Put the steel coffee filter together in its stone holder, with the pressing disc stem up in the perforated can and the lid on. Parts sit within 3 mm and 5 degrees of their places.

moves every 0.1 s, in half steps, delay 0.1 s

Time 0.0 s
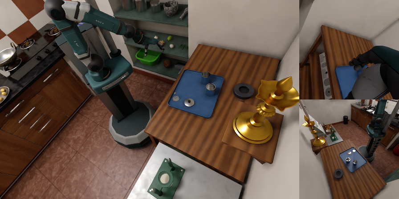C554 R468677468500600501597500525096t515488623i521606624m504606625e374571439

hold
B500500498
B500500493
B500500485
B500500476
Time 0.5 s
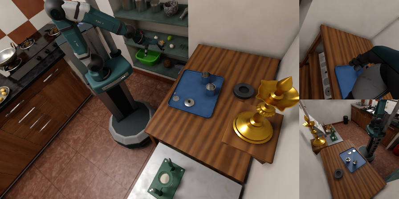C554 R469677466500600501597500523096t515488623i521606624m504606625e373571439

B500500469
R500500498 B500500462
B500500456
B500500449
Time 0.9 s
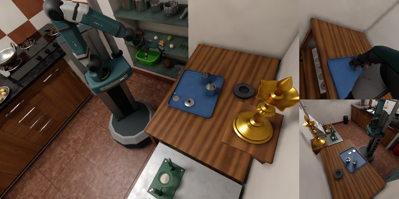C554 R470677457500600501599500513096t515488623i521606624m504606625e372571439

B500500443
B500500438
B500500433
B500500428
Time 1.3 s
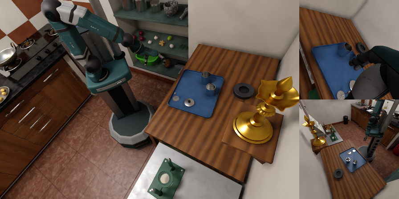C554 R469677439500600501600500496096t515488623i521606624m504606625e370571438

R499500498 B500500424
B500500422
B500500419
B500500417
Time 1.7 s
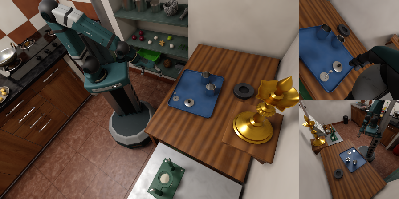C554 R462677413500600501595500470096t515488623i521606624m504606625e366571438

B500500416
B500500416
B500500416
B500500416
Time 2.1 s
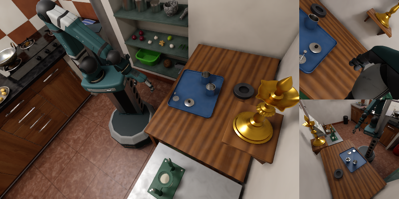C554 R451677393500600501587500450096t515488623i521606624m504606625e363571438

B500500418
B500500421
B500500424
B500500428
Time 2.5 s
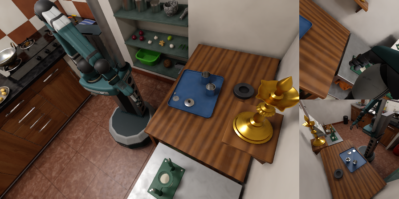C554 R434677375500600501572500430096t515488623i521606624m504606625e360571440

B500500432
B500500437
B500500443
B500500449
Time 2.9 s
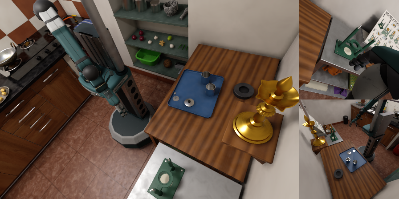C554 R418677363501600500557500418096t515488623i521606624m504606625e358571442

B500500455
R500500500 B500500462
B500500469
B500500476
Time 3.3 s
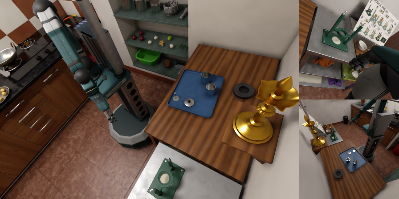C554 R405677357501600500545500410096t515488623i521606624m504606625e356571444

B500500484
R502500500 B500500492
B498500498
B490500500
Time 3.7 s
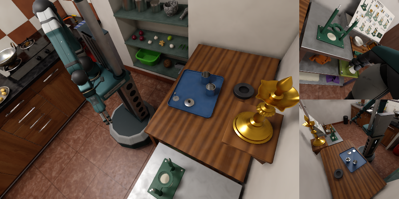C554 R402677356501600500542500409096t515488623i521606624m504606625e356571444

B479500500
R502498504 B469500500
B459500500
B451500500
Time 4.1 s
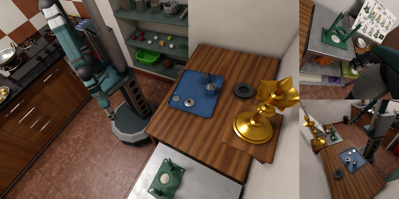C554 R411677365501600500542500409096t515488623i521606624m504606625e365571453

B443500500
B438500500
B434500499
B433500499
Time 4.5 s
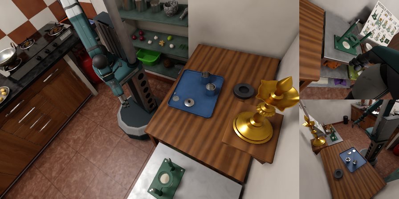C554 R427677381501600500542500409096t515488623i521606624m504606625e378571467

B432500499
B434500499
B438500499
B444500500
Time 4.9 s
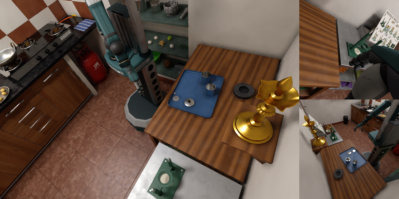C554 R449677404501600500541500409096t515488623i521606624m504606625e403571492

B451500500
B459500500
B468500500
B478500500
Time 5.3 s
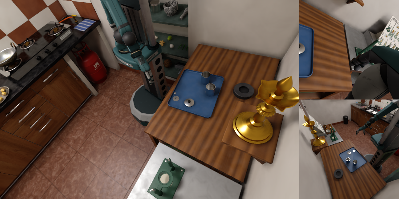C554 R462677417501600500541500409096t515488623i521606624m504606625e416571505

B489500500
B498500502
B501500509
B501500518
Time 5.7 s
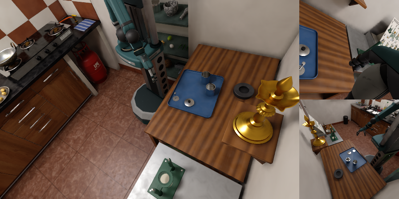C554 R464677419501600500542500409096t515488623i521606624m504606625e418571507

B500500527
B500500536
R500500500 B500500543
R502500500 B500500550
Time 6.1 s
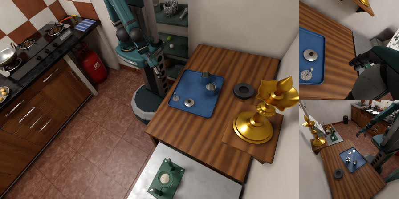C554 R474677423501600500551500414096t515488623i521606624m504606625e419571506

B500500557
B500500563
B500500568
B500500573
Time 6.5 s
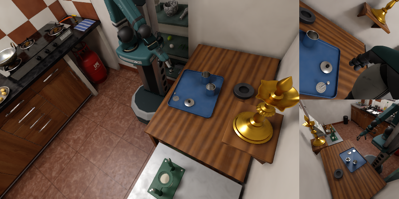C554 R488677431501600501564500423096t515488623i521606624m504606625e420571504

B500500577
B500500580
R501500503 B500500582
B500500583
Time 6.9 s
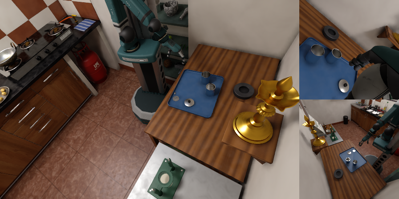C554 R506677447501600501580500440096t515488623i521606624m504606625e423571502

B500500583
B500500582
B500500580
B500500578
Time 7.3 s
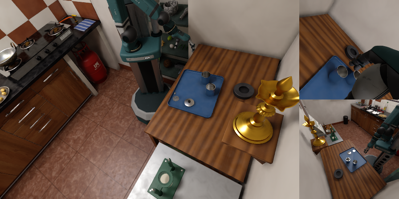C554 R522677471500600501594500465096t515488623i521606624m504606625e427571501

B500500575
B500500571
B500500565
B500500559
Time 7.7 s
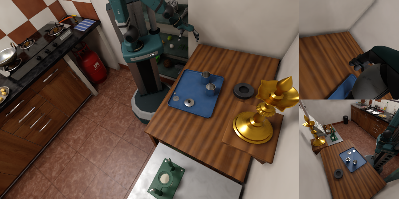C554 R528677490500600501599500483096t515488623i521606624m504606625e429571501

R499500498 B500500553
B500500546
B500500538
B500500530
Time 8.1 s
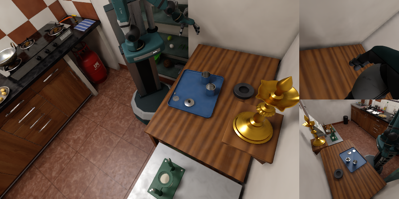C554 R531677506500600501600500500096t515488623i521606624m504606625e432571501

B500500522
B500500513
R499498498
hold
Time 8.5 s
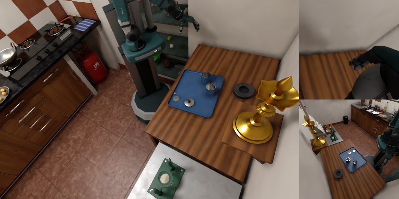C554 R531677511500600501600500504096t515488623i521606624m504606625e433571501

hold
hold
R506506481500506500500t500505501i500495501m500495500
R512514457500512500500
R517522432500520500500i500495501m500495500
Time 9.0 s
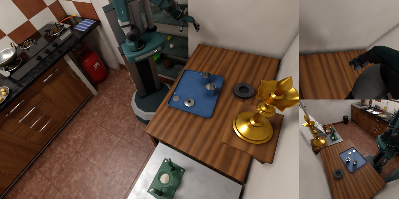C554 R532677509500600501600500502096t515489623i521605625m504605625e433571501

R521528413500524500500t500504501m500499500
R523530403498526501500t500509502i500494501m500498500
R526532398498526501500t500501500i500499500
R525532396497524499500
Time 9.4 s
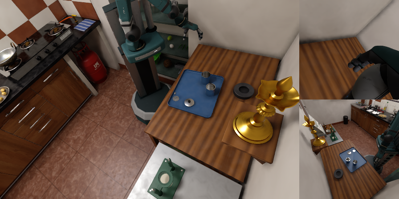C554 R537683490499600501599501484087t515497625i521597626m504601625e445571500

R525532396497524499500
R522532395497524499500
R522532395497522499500
R522532395497520499500
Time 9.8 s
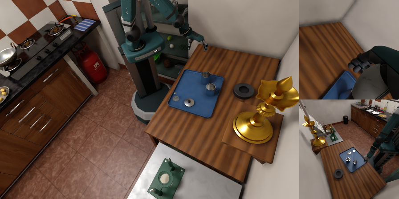C554 R542690472500600501595501469090t515495624i521599626m504600625e455573495

R522532395498520501500
R523532397498518501500
R523532397497518499500
R523532397497518499500
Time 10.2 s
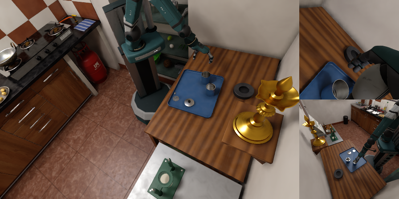C554 R548697448499600501589501454090t515494624i521599626m504600625e469580483

R521530398497516499500
R522530400497514499500
R521530404498512501500
R517524421500510500500
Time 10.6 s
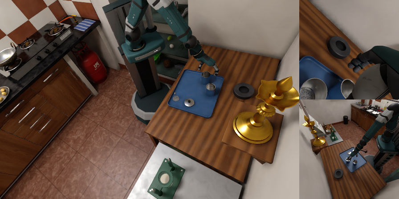C554 R552703430500600500584500445090t515494624i521599626m504600625e476586475

R512518442499508498500
R505508468
R499502487
hold
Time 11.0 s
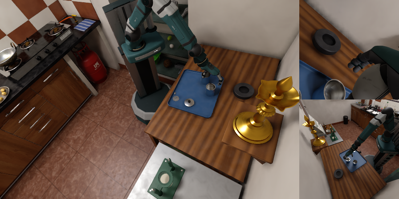C554 R555707418500600500580500440090t515494624i521599626m504600625e480591468

hold
R500514494500500500500t500506500i500495500m500495500
R500530489
R501546487500502500500m500495500
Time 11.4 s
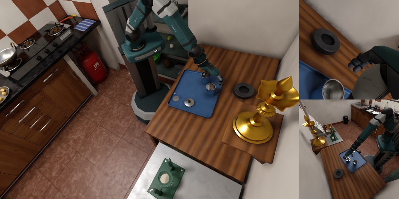C554 R555709417500600500580500440085t515497624i521596626m504597625e482593467

R502554489t500505500i500496500m500495500
R500556494t500505500i500496500m500495500
R499552496t500505500i500496500m500495500
R499540498t500505500i500496500m500495500
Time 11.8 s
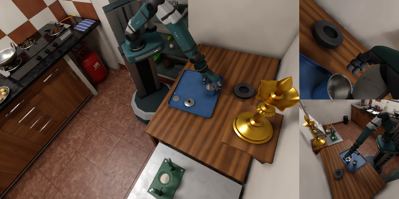C554 R555719415500600500580501440074t515503624i521591626m504592625e486599463

R498528501t500505500i500496500m500495500
R498514501t500505500i500496500m500495500
Rt500505500i500496500m500495500
Rt500504500i500496500m500495500
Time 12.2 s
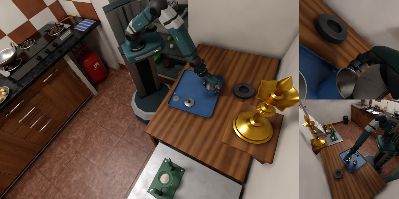C554 R555726415500600500580500439062t515509624i521586626m504586625e488602461

Rt500504500i500495500m500495500
Rt500504500i500496500m500495500
Rt500499500i500495500m500495500
Rt500502500i500499500m500499500
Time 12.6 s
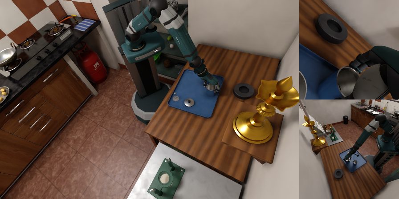C554 R555726415500600500580500439055t515511624i521582626m504581625e488602461

Rt500507500i500497500
Rt500513499i500496499m500499499
hold
Ri500493499m500495499
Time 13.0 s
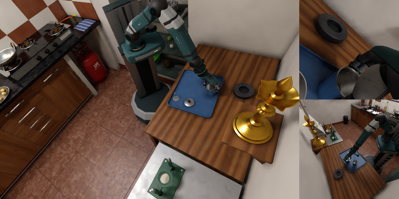C554 R555726415500600500580500439054t515512625i521582626m504581625e488602461

Ri500492500
R500496500t501510499
R500484500
R504472500
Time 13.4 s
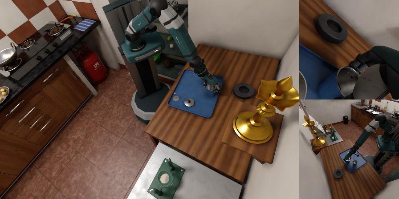C554 R555726415500600500580500439053t515513624i521581626m504580625e488602461

R525462499500498500500
R550458496500496500500
R574462493500494500500
R592470493500492500500
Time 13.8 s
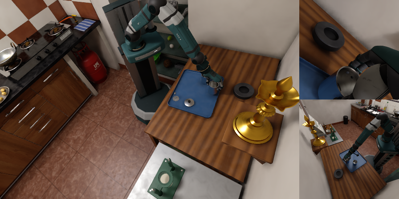C554 R562717414500600500581500441053t515513624i521581626m504580625e489601463

R600478492500490500500
R600482494499492498500
R600488494499492498500
R600494494499492498500
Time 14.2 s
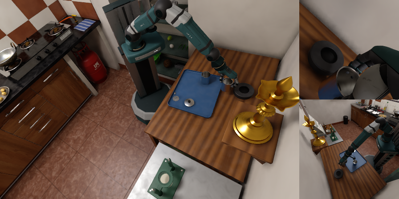C554 R584713412500600500584501446053t515513624i521581626m504580625e497612463

R596502494499494498500
R586504495499494498500
R567506496
R550506496499498498500
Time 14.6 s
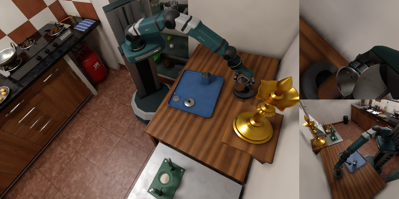C554 R603713410499600500587501451053t515513624i521581626m504580625e506629462

R527504498
R508500499
hold
hold
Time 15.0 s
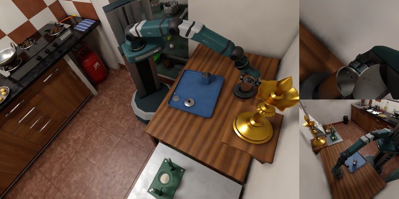C554 R608714410500600500587500451053t515513624i521581626m504580625e508634461

R496510501
R494522502
R496532501
R498538501
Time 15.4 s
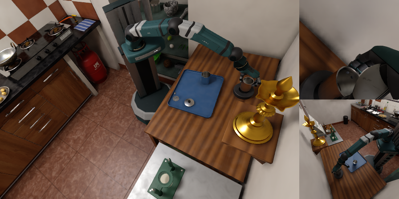C554 R607716410500600500587500451053t516513624i521581626m504580625e508634461

R500536500
R500526500
R498514501
hold
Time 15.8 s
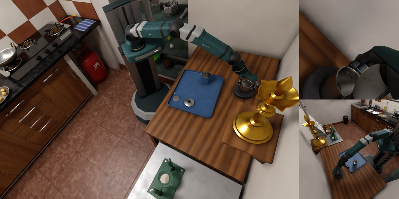C554 R607724410500600500587500451053t515513624i521581626m504580625e508638461

hold
R500502500t500506500i500496500m500498500
Rt499500500i500499500m500499500
R500500500t500498500i500502500m500502500
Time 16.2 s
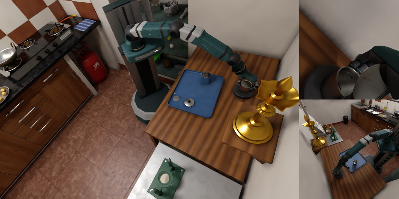C554 R607724410500600500587500451054t515512624i521581626m504580625e509638461

R500494500t500496500i500504500m500504500
R500468500t500490500i500511500m500511500
R495442504t500487500i500512500m500513500
R471430515t500491500m500510500
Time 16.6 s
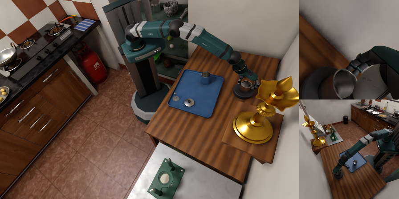C554 R607718410500600500587500451072t515503625i521591626m504590625e508634461

R445432529i500503500
R420454543
R406482551
R400500553
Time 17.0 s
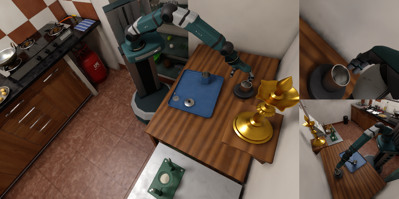C554 R594708417501600500587499451080t515499625i521594626m504594625e501615465

R400506553
R399506555
R399508555
R400508553
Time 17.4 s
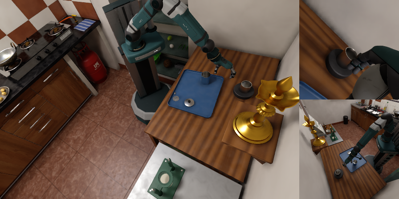C554 R573709429501600500587499451080t515499625i521594626m504594625e490598471

R404508551
R420508543
R442506533
R470504516
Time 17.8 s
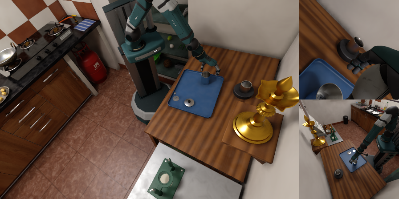C554 R555710439501600500587499451080t515499625i521594626m504594625e481589476

hold
R498502501
hold
R500502500t500504500i500497500m500495500
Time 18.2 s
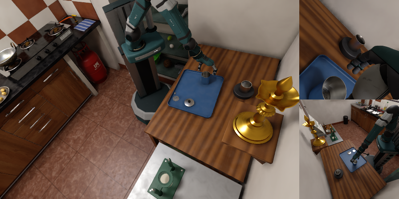C554 R552711441500600500587500451080t515499625i521594626m504594625e479587477

R500516500
R500532500500498500500t500504500m500495500
R501542502t500504500i500497500m500495500
R500546500t500504500m500495500
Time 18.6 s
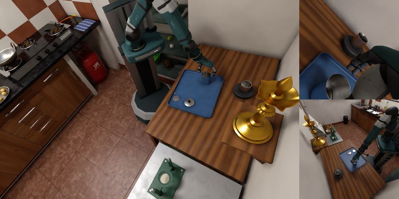C554 R552717441500600500588500452071t515503625i521591626m504589625e483590475

R500540500t500504500i500497500m500495500
R500530500t500504500i500497500m500495500
Rt500504500m500495500
R498504501t500504500i500497500m500495500
